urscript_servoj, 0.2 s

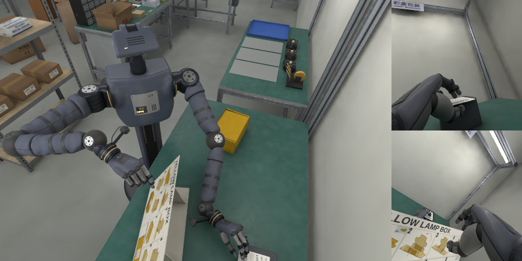R joints 93 54 -79 121 51 -43 46, 560 -82 1131, 48 30 -82, 64 53 56, 28, tips 15 17 125, 15 77 125, 6 43 74, -10 40 66, -21 39 59. L joints 59 12 -86 42 134 63 -34, 812 184 883, 92 10 -39, -31 -45 -84, 23, tips 15 -28 124, 23 -66 125, 6 -66 125, -10 -40 66, -21 -39 60. Torso joints 660. Base. Camera 972 -68 1797, -64 25 -72, 34 94 2
servoj([1.6180, 0.9495, -1.3718, 2.1198, 0.8979, -0.7512, 0.7996]) # right
rq_move(180) # right
set_thumb([0.015, 0.017, 0.125]) # right
set_index([0.015, 0.077, 0.125]) # right
set_middle([0.006, 0.043, 0.074]) # right
set_ring([-0.010, 0.040, 0.066]) # right
set_little([-0.021, 0.039, 0.059]) # right
servoj([1.0360, 0.2052, -1.4965, 0.7400, 2.3307, 1.1015, -0.5924]) # left
rq_move(195) # left
set_thumb([0.015, -0.028, 0.124]) # left
set_index([0.023, -0.066, 0.125]) # left
set_middle([0.006, -0.066, 0.125]) # left
set_ring([-0.010, -0.040, 0.066]) # left
set_little([-0.021, -0.039, 0.060]) # left
set_torso([0.660])
set_base([0.000, 0.000, 0.0000])

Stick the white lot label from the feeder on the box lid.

set_index([0.015, 0.076, 0.125]) # right
servoj([1.0361, 0.2046, -1.4952, 0.7388, 2.3321, 1.1003, -0.5939]) # left
rq_move(197) # left
set_thumb([0.015, -0.030, 0.124]) # left
set_index([0.023, -0.065, 0.125]) # left
set_middle([0.006, -0.063, 0.125]) # left
set_base([0.000, 0.000, 0.0003])
